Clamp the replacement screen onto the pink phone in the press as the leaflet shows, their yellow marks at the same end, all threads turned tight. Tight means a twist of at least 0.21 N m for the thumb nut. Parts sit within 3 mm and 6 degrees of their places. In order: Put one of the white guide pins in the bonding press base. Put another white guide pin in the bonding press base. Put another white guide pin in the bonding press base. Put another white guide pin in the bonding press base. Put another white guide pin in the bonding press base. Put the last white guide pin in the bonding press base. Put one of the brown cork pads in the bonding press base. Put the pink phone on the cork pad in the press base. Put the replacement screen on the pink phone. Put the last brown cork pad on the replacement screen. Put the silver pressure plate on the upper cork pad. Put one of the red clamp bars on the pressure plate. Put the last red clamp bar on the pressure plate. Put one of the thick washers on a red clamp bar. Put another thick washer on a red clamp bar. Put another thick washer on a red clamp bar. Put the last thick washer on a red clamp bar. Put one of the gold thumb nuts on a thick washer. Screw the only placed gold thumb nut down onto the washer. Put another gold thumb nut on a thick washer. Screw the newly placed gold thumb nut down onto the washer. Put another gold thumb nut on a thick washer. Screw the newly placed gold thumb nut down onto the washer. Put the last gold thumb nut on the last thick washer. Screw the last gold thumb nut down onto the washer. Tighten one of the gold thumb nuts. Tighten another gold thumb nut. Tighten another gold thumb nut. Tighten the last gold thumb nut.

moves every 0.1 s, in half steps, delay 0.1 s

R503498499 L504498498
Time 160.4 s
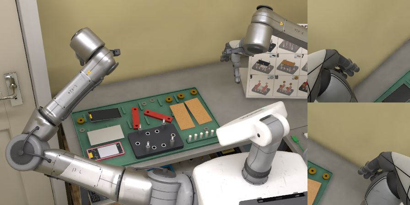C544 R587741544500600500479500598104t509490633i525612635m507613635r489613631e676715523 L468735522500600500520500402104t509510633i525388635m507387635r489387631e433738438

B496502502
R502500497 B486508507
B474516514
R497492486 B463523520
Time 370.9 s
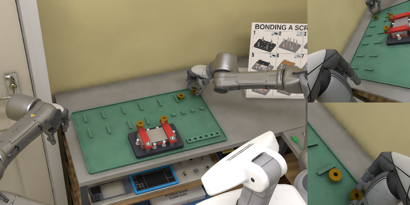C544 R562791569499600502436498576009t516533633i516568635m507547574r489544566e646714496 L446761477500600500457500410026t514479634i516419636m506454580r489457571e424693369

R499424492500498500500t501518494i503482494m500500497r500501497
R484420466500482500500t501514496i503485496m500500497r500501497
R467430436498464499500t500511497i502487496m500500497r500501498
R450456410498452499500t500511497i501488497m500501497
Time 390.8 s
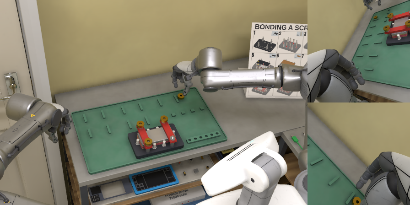C544 R546773553499600500444499583021t514525634i517576635m507547580r489544571e645712496 L446761477500600500457500410032t515473634i526425635m507425635r489457571e424693369

R515550551503510500500e481534508 Li500499500
R508562519e486540507
R505552504
R501534498
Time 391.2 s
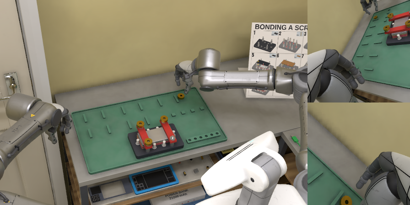C544 R549783563499600501450499586021t514525634i517576635m507547580r489544571e641718497 L446761477500600500457500410036t514475635i526423635m507423635r489457571e424693369

R500514497
hold
hold
hold
R503512500
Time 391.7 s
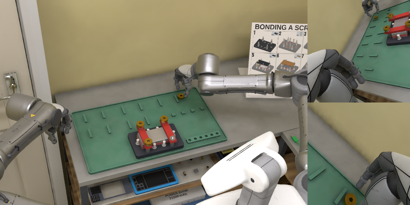C544 R549786563499600502449498586021t514525634i517576635m507547580r489544571e641721498 L446761477500600500457500410036t514475635i526423635m507423635r489457571e424693369

R503526500t500503500i499499500
R501530498t501506500i500496500
R503522497i500496500
R503512497t501504500i500495500
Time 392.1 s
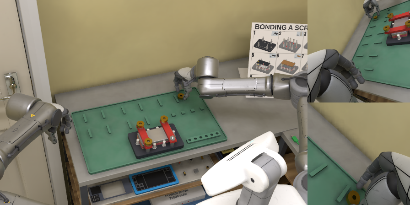C544 R549792563499600501450498586016t515529634i517574635m507547580r489544571e640724498 L446761477500600500457500410036t514475635i526423635m507423635r489457571e424693369

Ri500496500
Rt501509498i501491498m500500499r500500499
Rt502522493i503479493m500500497r500500497
Rt503531488i505471488m500500496
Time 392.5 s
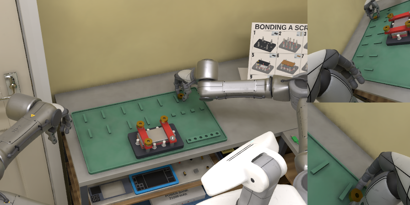C544 R549793563499600502450498586010t516532634i517570635m507547579r489544571e640725498 L446761477500600500457500410036t514475635i526423635m507423635r489457571e424693369

Rt502527489i504473489r500500497
R501496498t502527490m500500497r500500497
R501492498t503530488i501469486m500500497r500500497
R503480497t503528489i505473489m500500497r500500497
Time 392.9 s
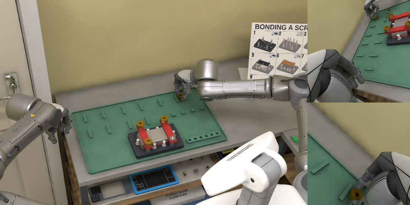C544 R549793563499600502450498586009t516534634i516569635m507547575r489544566e640725498 L446761477500600500457500410036t514475635i526423635m507423635r489457571e424693369

R503466497t502523492i504478492m500500497r500501497
R501446498t502519494i503481494m500500497r500501497
R502432494502498501500t501517495i502484495m500500497r500501497e498462499
R500428474500482500500t501515496i502485496m500501497r500501498e509456495
